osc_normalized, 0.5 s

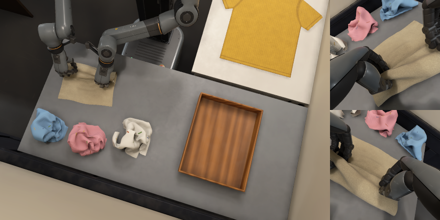R 501 -203 46, -19 17 -97, 98 9 -18, 0, tips 17 37 123, 24 52 125, 6 53 125, -15 70 121. L 495 -62 32, -16 -17 -97, -99 -3 17, 20, tips 17 -28 123, 25 -64 124, 6 -64 125, -14 -59 121. Base. Camera 783 347 1165, -19 -6 -98, -30 95 0

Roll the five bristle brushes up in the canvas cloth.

[0.009, 0.002, 0.003, 0.000, 0.000, 0.007, 0.61, -0.002, -0.075, 0.002, 0.008, 0.096, 0.005, 0.000, 0.092, 0.000, 0.004, -0.008, 0.000, 0.000, 0.000, 0.004, 0.000, 0.000, 0.000, 0.29, -0.001, 0.069, 0.003, 0.006, -0.065, 0.007, 0.000, -0.067, 0.006, -0.008, -0.077, 0.009, 0.000, 0.000, 0.000]
